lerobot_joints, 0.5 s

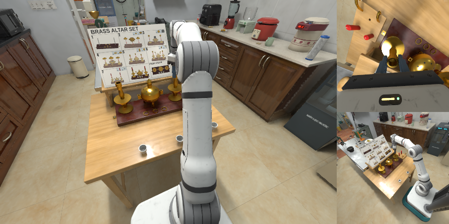R joints 19 29 66 0 84 127, 627 -197 194, 0 0 -100, -56 83 0, 29. Torso joints 273. Base. Head -23 43. Camera -1 117 550, 67 -29 -68, -39 -92 0
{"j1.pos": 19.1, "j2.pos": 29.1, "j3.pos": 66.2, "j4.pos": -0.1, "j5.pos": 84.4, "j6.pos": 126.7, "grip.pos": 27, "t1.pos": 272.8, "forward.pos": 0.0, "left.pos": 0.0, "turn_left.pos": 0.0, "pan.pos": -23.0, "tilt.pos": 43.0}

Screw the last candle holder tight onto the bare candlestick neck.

{"j1.pos": 19.0, "j2.pos": 29.1, "j3.pos": 66.2, "j4.pos": -0.2, "j5.pos": 84.5, "j6.pos": 167.3, "grip.pos": 40, "t1.pos": 272.8, "forward.pos": 0.1, "left.pos": 0.0, "turn_left.pos": 0.0, "pan.pos": -23.0, "tilt.pos": 43.0}
